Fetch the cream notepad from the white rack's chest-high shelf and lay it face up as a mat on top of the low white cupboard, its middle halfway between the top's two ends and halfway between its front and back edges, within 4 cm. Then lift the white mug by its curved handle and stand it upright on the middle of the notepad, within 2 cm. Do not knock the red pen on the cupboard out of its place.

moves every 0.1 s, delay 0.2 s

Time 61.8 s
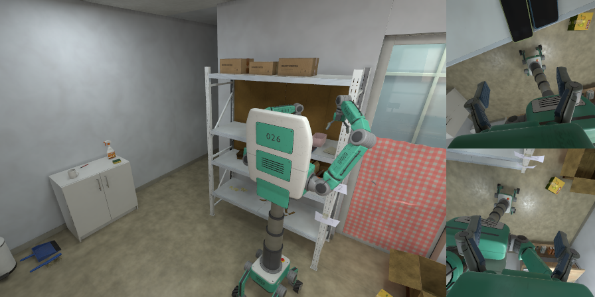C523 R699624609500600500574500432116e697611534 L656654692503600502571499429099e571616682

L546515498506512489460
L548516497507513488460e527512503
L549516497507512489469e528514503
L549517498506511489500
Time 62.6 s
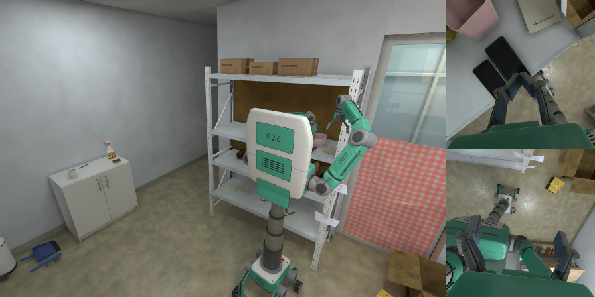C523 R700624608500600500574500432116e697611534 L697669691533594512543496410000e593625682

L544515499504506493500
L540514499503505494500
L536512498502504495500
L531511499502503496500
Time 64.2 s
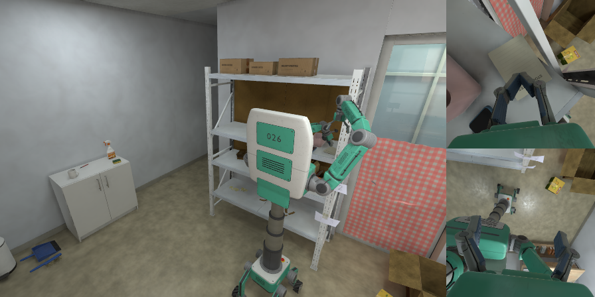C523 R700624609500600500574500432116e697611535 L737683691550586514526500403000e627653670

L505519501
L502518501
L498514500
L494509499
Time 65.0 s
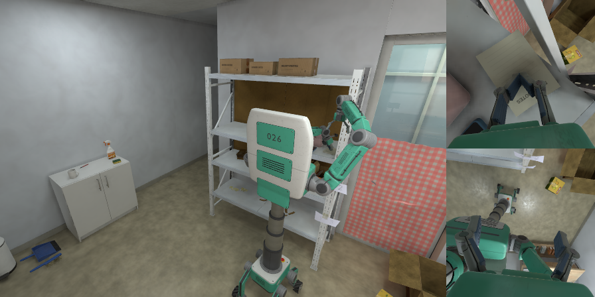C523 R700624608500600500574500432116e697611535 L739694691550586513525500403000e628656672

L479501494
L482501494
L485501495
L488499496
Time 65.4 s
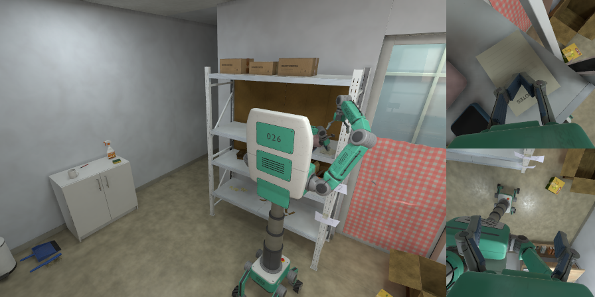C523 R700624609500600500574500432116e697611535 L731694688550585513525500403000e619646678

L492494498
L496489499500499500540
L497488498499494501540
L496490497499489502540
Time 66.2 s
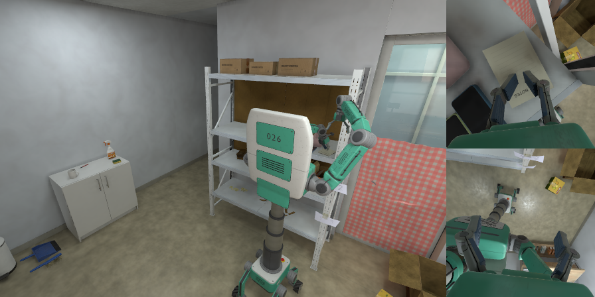C523 R700624608500600500574500432116e697611535 L727689686545587519541500409026e616640674

L496494498500490501540
L496495498500491501540
L496496498500493501525
L497497499500495501500
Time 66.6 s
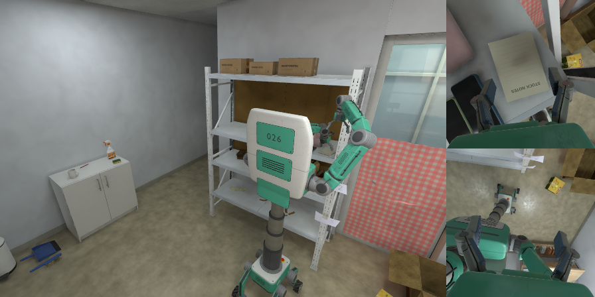C523 R700624608500600500574500432116e697611535 L726687685539588526555500417103e619639668

hold
L498498500
hold
hold
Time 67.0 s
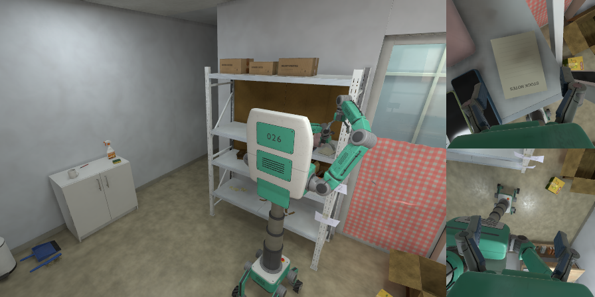C523 R700624608500600500574500432116e697611535 L726686684536589528560500420116e620640666

L497499500
hold
L500502502499499500500
L503507505499498500500
L505512506500498500500
L505514506500498500500
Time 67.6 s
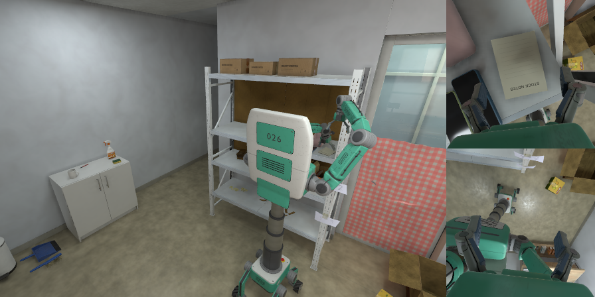C523 R700624608500600500574500432116e697611535 L726687685536589527561500421116e621641666

L503515504500498500500e510517503
L500513502
L498511501
L498507500
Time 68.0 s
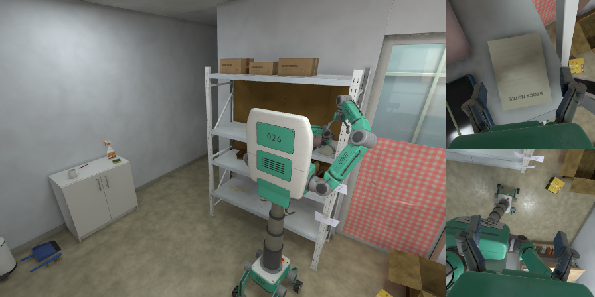C523 R700624608500600500574500432116e697611535 L729693687535589528563500422116e625646666

L498504500
hold
hold
L497498500500500500460
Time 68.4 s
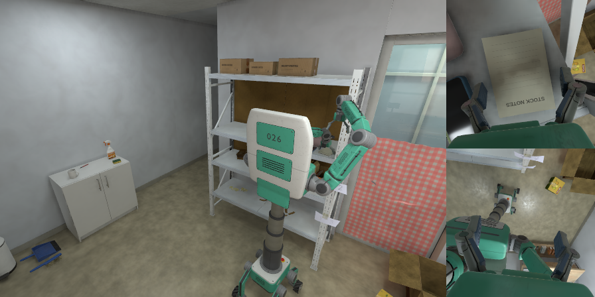C523 R700624608500600500574500432116e697611535 L730697687535589528563500423116e625647667

L497498500500500500460
L498498500500500500460
L498499500
L497499499500500500460
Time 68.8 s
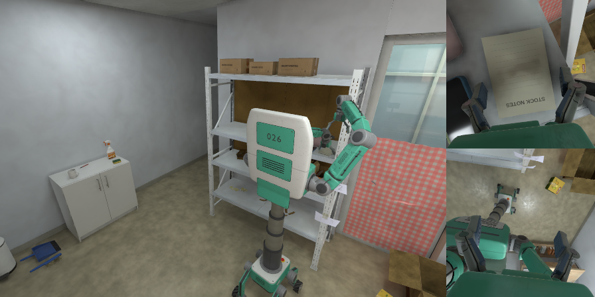C523 R700624608500600500574500432116e697611535 L730697688535589528563500423109e625647667

L497499500500500500490
L497497500500500500490
L495490499500500500490
L492481496
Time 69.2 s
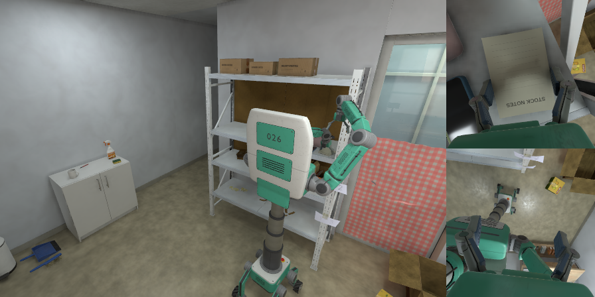C523 R700624608500600500574500432116e697611535 L729697688535589528563500423096e625647667

L485474493
L476472490
L465478488
L457487485e465466506
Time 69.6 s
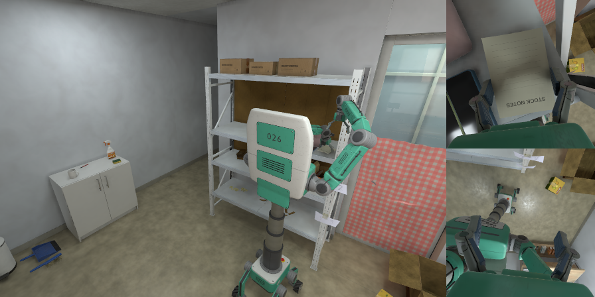C523 R700624609500600500574500432116e697611535 L726690685535589529563500423096e622642667

L453492484e464469505
L454493485e465473502
L454495486e466476500
L454497487e466479500
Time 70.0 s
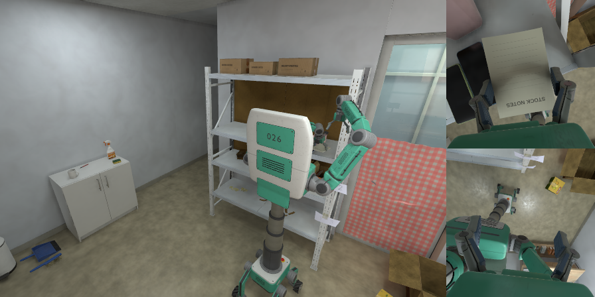C523 R700624609500600500574500432116e697611535 L708685679535589529563500423096e606626668

L457499488e468483500
L460499489e471486499
L464499490e474489499
L468499492
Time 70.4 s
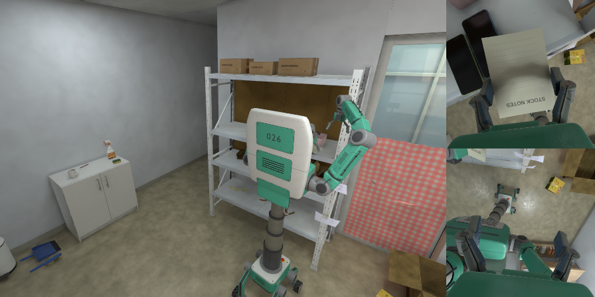C523 R700624608500600500574500432116e697611535 L689684673535589529563500422096e589616667

L473499493
L478499494
L487499497
hold
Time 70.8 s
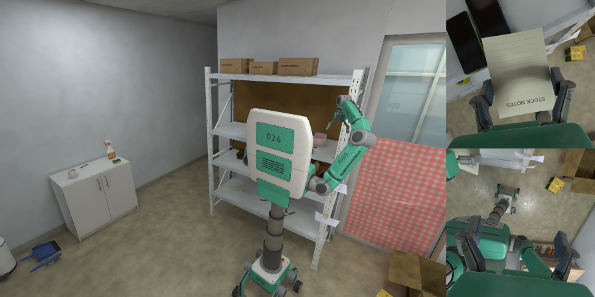C523 R700624608500600500574500432116e697611535 L676684669535589528563500423096e578611665

L499499500500500500500
hold
L498498500
B500503502
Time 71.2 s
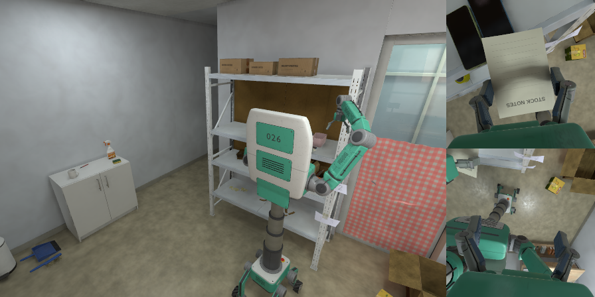C523 R700624609500600500574500432116e697611535 L675684669535589528563500423096e575610665

B499509506
B498515509
B497521512
B496526516
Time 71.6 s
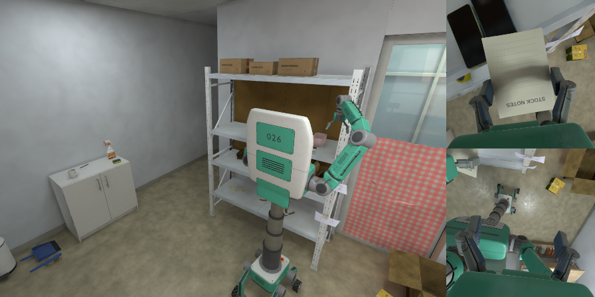C523 R699624610499600500574501433116e696611537 L673684670534589529564501423096e573610666

B495532520
B494537524
B493541526
B492545529
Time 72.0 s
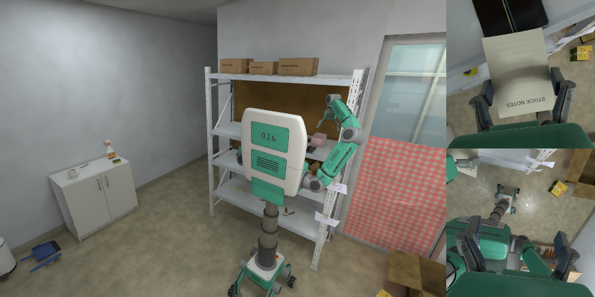C523 R686624623500600500578500437116e688611549 L657684681533589531568500427096e558610671

B492549532
B491553535
B490558537
B489561539
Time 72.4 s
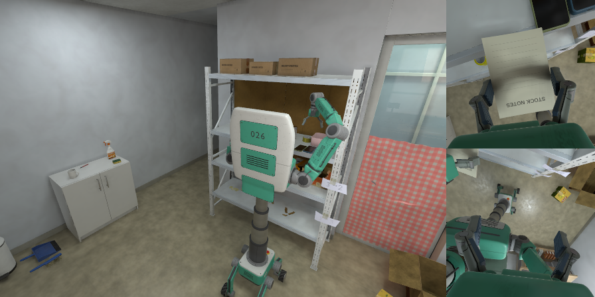C523 R664624642500600500583500445116e674611567 L630684697530589534575500434096e534610677

B489564541
B489566542
B488568543
B487570545
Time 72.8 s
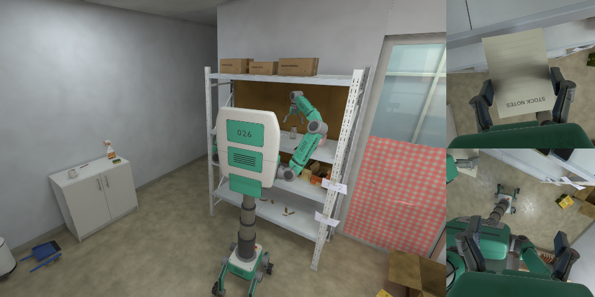C523 R633624663500600500589500455116e653611590 L592684714525589537582500443096e501610683

B487571546
B488571546
B487571546
B487571545
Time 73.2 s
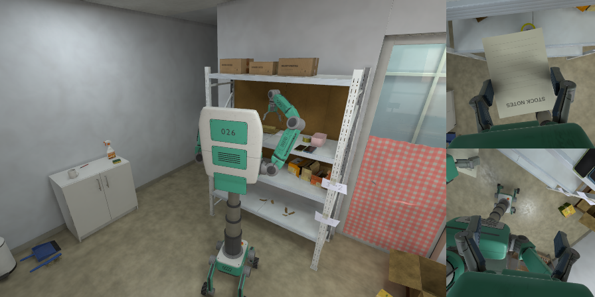C523 R594624683500600500595500468116e625611612 L546684728520589540589500455096e462610684

B487571545
B488569544
B488567543
B488565542
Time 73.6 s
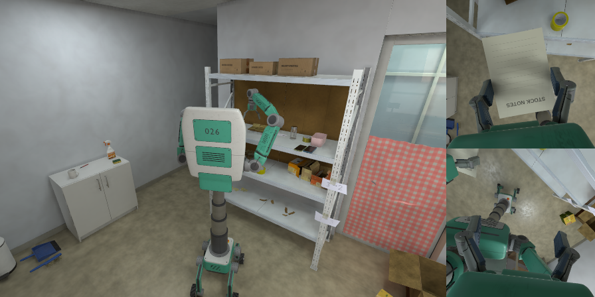C523 R553624697500600500598500482116e594611631 L500684735514589542595500468096e422610680

B489563541
B490560539
B490556536
B491553534
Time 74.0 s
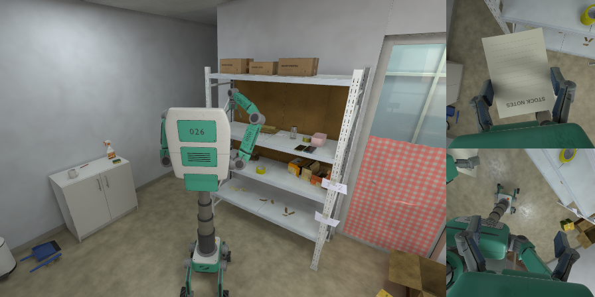C523 R514624705500600500600500494116e563611645 L456684736509589544598500480096e387610671

B492549531
B493544528
B494539525
B495534522
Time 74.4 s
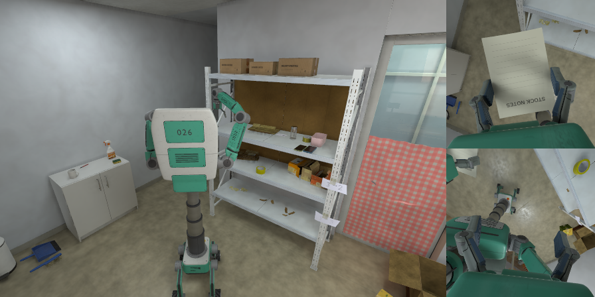C523 R482624708500600500600500505116e536611653 L422684732505589545600500490096e358610660

B495529519
B496524515
B497519511
B498513508
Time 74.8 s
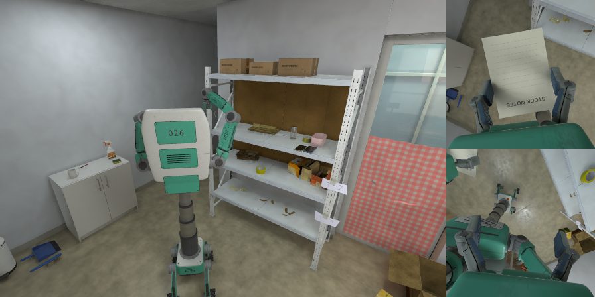C523 R462624708500600500599500511116e519611657 L400684728502589545600500497096e341610652

B499506505
B501502502
B504501502
B508503503
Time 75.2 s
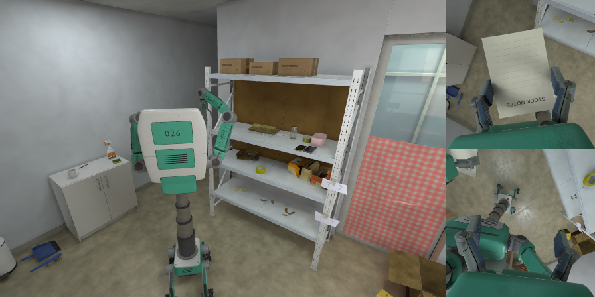C523 R455624707500600500599500513116e512611658 L393684726501589545600500499096e334610648

B512505506
B516508508
B521510510
B525512512
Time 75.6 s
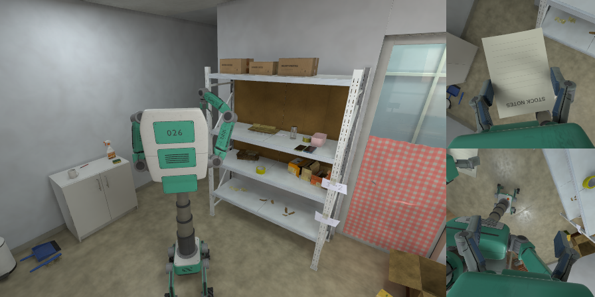C523 R455624712499600500599501515116e510611663 L392684730499589545600501501096e332610650

B529513515
B532514517
B537516518
B540518520
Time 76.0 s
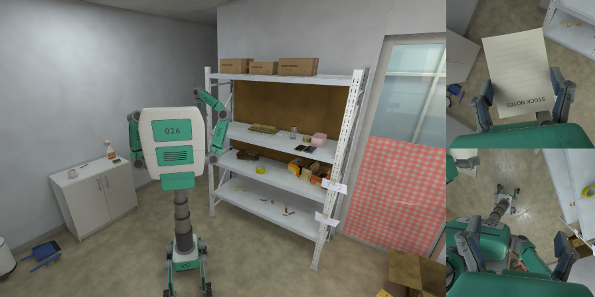C523 R442624724500600500598500519116e500611676 L379684740498589545600500505096e323610657

B543519522
B546521524
B550523525
B553525526
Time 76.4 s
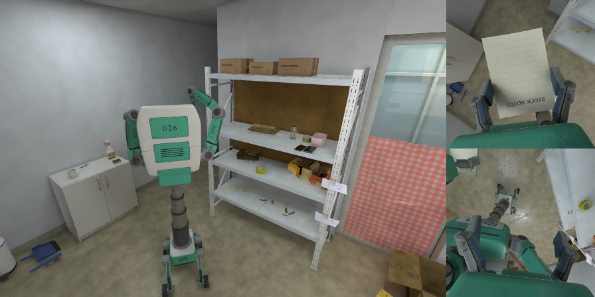C523 R425624743500600500597500525116e487611698 L361684754495589545599500511096e311610667

B555525528
B557527530
B559528530
B561528531
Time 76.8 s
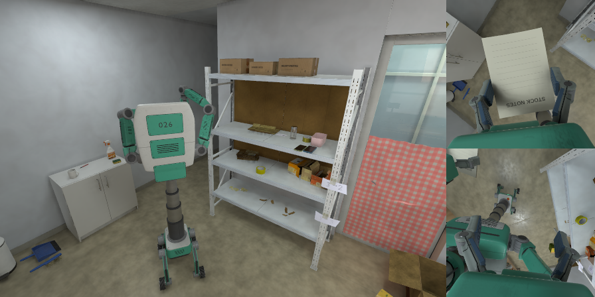C523 R400624765500600500594500533116e466611725 L335684771491589544598500519096e293610680

B563529532
B564530533
B565531533
B566531533
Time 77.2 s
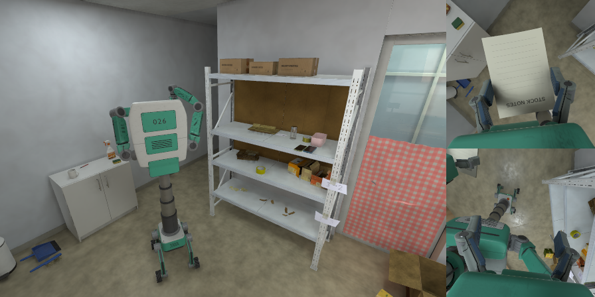C523 R369624788500600500591500542116e439611754 L304684788487589543596500529096e271610693

B567532534
B567532535
B567531534
B567531534
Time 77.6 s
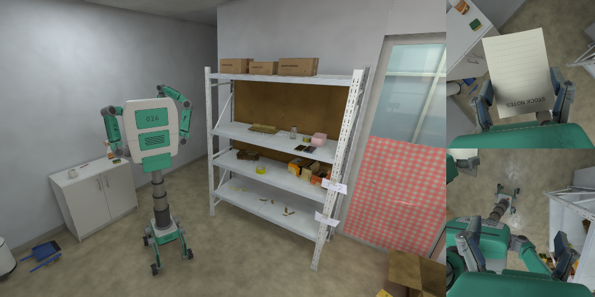C523 R333624810500600500586500551116e407611783 L268684803483589541592500539096e246610705

B566531534
B565530533
B564530532
B563530532
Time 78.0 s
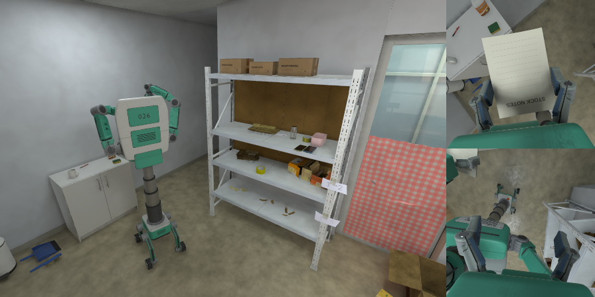C523 R295624828500600500580500560116e371611808 L231684814479589539588500548096e220610714

B561529531
B559527530
B557526529
B555525528
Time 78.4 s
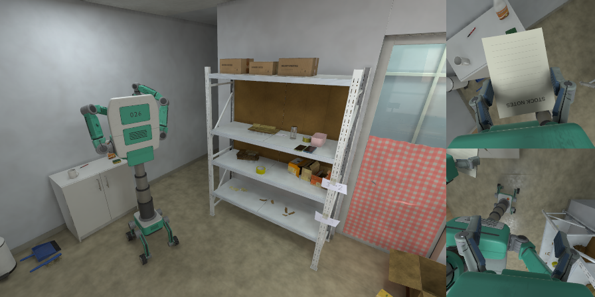C523 R258624840500600500574500567116e335611829 L196684820475589537583500556096e194610720

B552524527
B549523525
B546522523
B543520522
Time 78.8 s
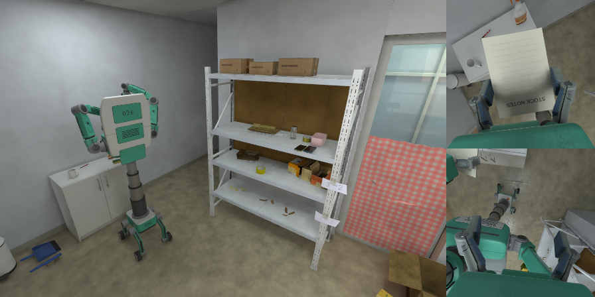C523 R225624849500600500568500573116e303611844 L165684823472589535578500563096e171610723

B540518521
B536517519
B533515516
B529512514
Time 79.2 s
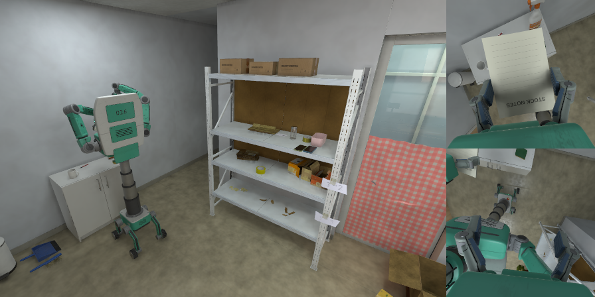C523 R199624853500600500563500578116e276611854 L141684823470589533573500568096e153610724

B525511513
B520509510
B516507508
B512505506
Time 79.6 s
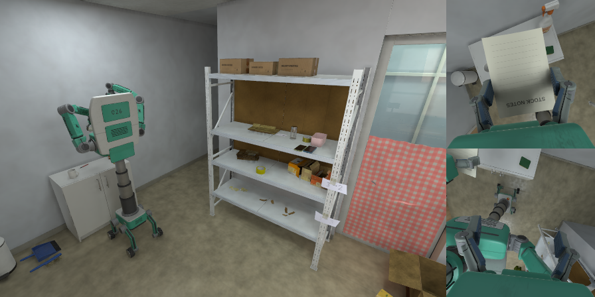C523 R182624855500600500559500580116e258611859 L125684823468589531570500571096e141610725

B508504504
hold
hold
hold
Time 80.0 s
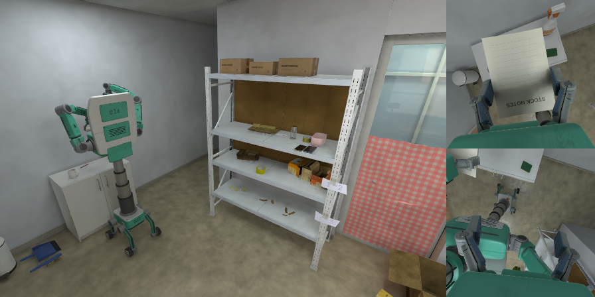C523 R175624855500600500558500581116e250611862 L119684822468589531569500572096e136610724

hold
hold
hold
hold
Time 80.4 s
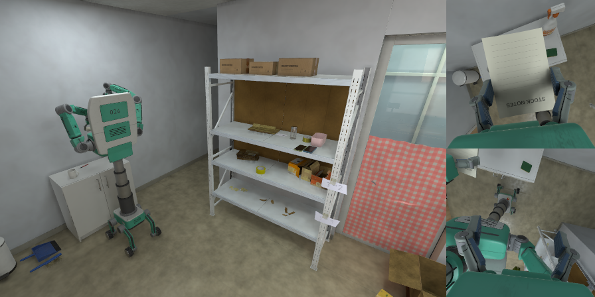C523 R176624855500600500558500581116e250611862 L120684823467589531569500572096e135610724

hold
hold
hold
L497507500
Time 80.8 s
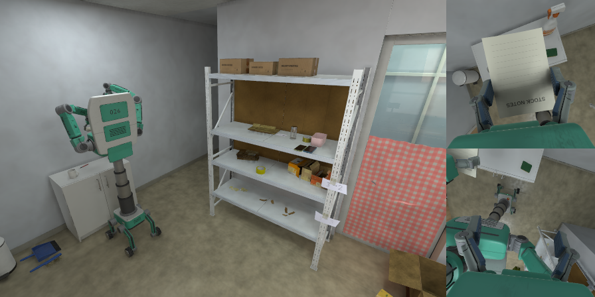C523 R176624855500600500558500581116e249611862 L119684823468589531569500572096e135610724

L494517502
L491525503500499500500
L488531505
L485539506501499500500e493511524
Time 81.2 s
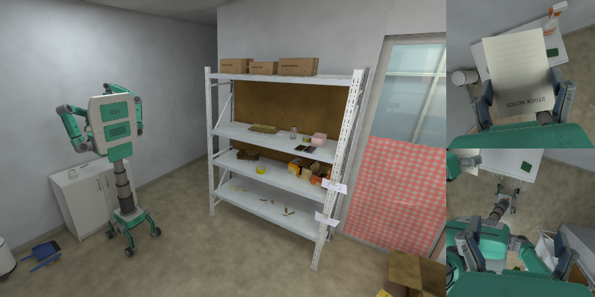C523 R176624855500600500558500581116e249611861 L118690824468589531569500573096e135611726

L484544507501498500500e492513528
L483547507e494515531
L483547507500499501500e496517533
L483547507500498501500e496520535
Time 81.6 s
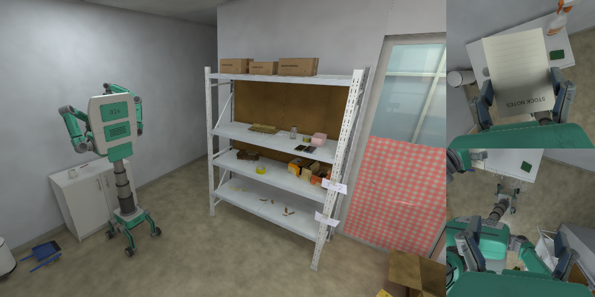C523 R176624855500600500558500581116e249611861 L111708827467590530567500574096e132615736

L483547508
L483548508501499500500
L482547508501498500500
L482547508e496531534
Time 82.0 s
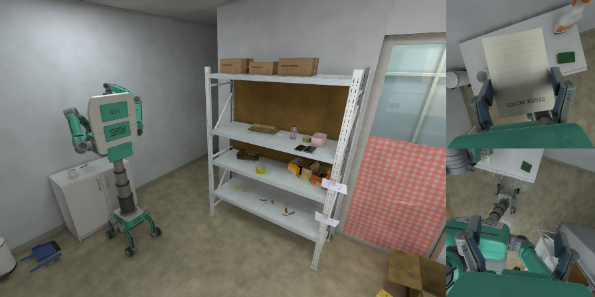C523 R176624855500600500558500581116e250611861 L103730831466590529566500575096e131623751

L482547508501499501500e486536529
L483547508501499501500e475541522
L483547508501498501500e469545517
L482548507e467548513
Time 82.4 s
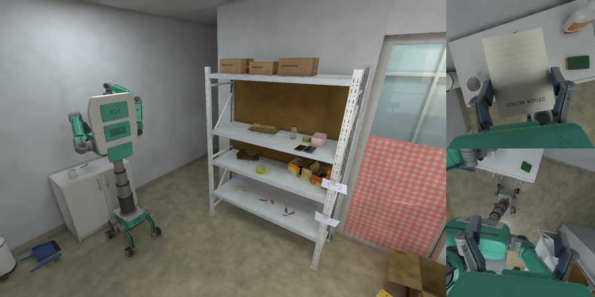C523 R176624855500600500558500581116e249611861 L095752836465589528564500577096e127636765

L481548508501498500500e469551510
L481547508e474553509
L482547508501499501500e483551510
L484546507501498501500e491549511
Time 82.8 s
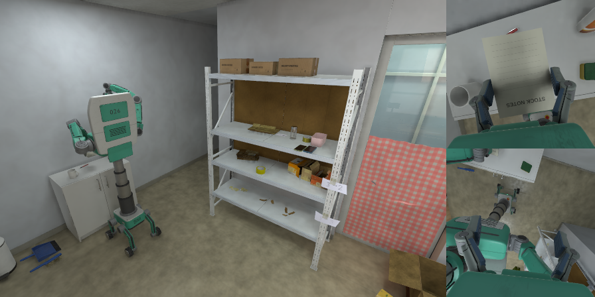C523 R176624855500600500558500581116e250611861 L087774840465590528562500579096e114656770

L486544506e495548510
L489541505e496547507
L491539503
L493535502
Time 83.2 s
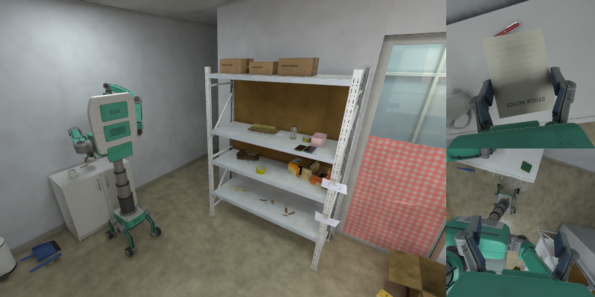C523 R176624855500600500558500581116e250611861 L080795843464589527561500580096e108678775

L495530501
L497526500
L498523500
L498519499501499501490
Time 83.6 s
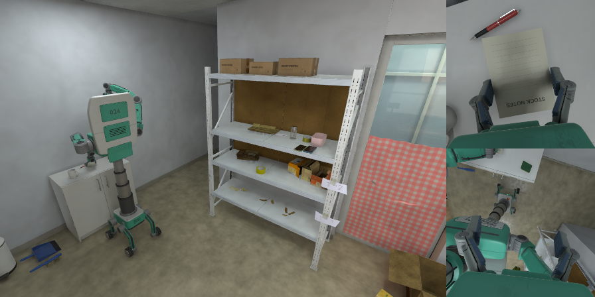C523 R176624855500600500558500581116e250611861 L077811845464589527561500580096e108695776

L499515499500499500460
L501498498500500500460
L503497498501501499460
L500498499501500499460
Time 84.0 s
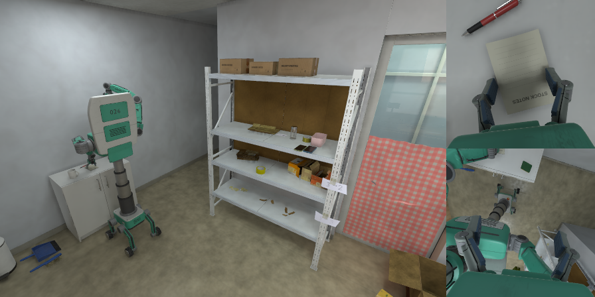C523 R177624855500600500558500581116e250611861 L076817845463589526560501580086e110704777

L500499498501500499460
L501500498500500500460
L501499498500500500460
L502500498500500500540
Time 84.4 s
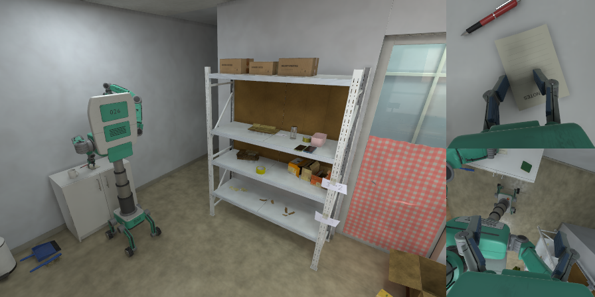C523 R176624855500600500558500581116e249611861 L076816845464589528560500580043e109702777

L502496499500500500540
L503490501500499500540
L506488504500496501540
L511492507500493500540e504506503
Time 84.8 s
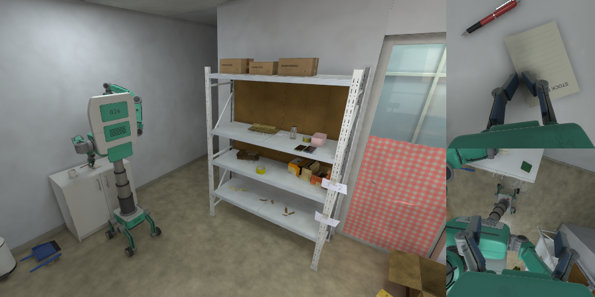C523 R176624855500600500558500581116e250611861 L077815845464589527560500580019e109702777

L512496509500492500540e503513501
L509498507500493500540e503515502
L505499504500496500540
L501498500500498500540
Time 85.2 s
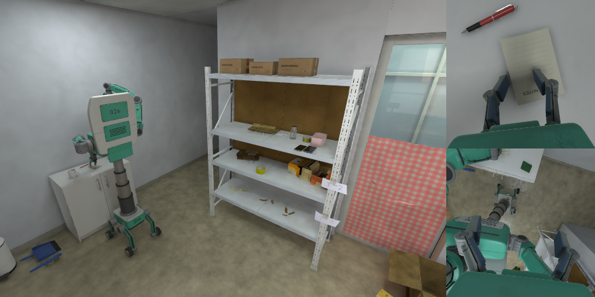C523 R176624855500600500558500581116e250611861 L081813849461589523552500586052e111702778

L501498498500500500529
hold
hold
hold
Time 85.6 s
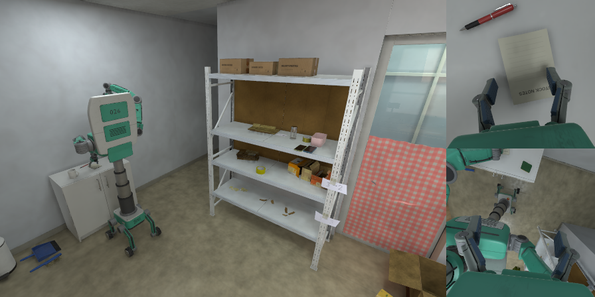C523 R176624855500600500558500581116e250611861 L081813850461589522549500587089e112704778

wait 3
L501498498
L501497497
L501497497
hold
